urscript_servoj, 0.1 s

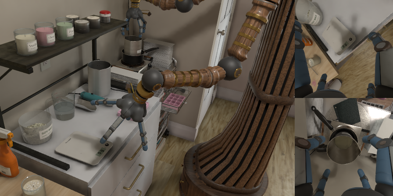R joints -10 52 58 61 -42 -94 -80, 797 -443 406, 0 0 -100, 74 67 0, 157, tips 0 -89 179, 88 0 179, 0 88 179, -88 0 179. L joints 43 17 -3 82 20 -79 33, 661 616 301, 46 -4 -89, -26 -96 -10, 195, tips 0 110 179, 146 0 157, 0 -109 179, -146 0 158. Torso joints 611. Camera 453 1532 992, 9 -86 -50, -99 -14 8
servoj([-0.1772, 0.9138, 1.0058, 1.0722, -0.7352, -1.6457, -1.4015]) # right
rq_move(50) # right
set_thumb([0.000, -0.089, 0.179]) # right
set_index([0.088, 0.000, 0.179]) # right
set_middle([0.000, 0.088, 0.179]) # right
set_ring([-0.088, 0.000, 0.179]) # right
servoj([0.7494, 0.3053, -0.0503, 1.4238, 0.3561, -1.3773, 0.5717]) # left
rq_move(0) # left
set_thumb([0.000, 0.110, 0.179]) # left
set_index([0.146, 0.000, 0.157]) # left
set_middle([0.000, -0.109, 0.179]) # left
set_ring([-0.146, 0.000, 0.158]) # left
set_torso([0.611])

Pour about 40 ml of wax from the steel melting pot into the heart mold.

servoj([-0.1544, 0.8980, 1.0090, 1.0167, -0.7156, -1.5932, -1.3793]) # right
set_index([0.089, 0.000, 0.179]) # right
set_ring([-0.089, 0.000, 0.179]) # right
set_index([0.145, 0.000, 0.158]) # left
set_middle([0.000, -0.110, 0.180]) # left
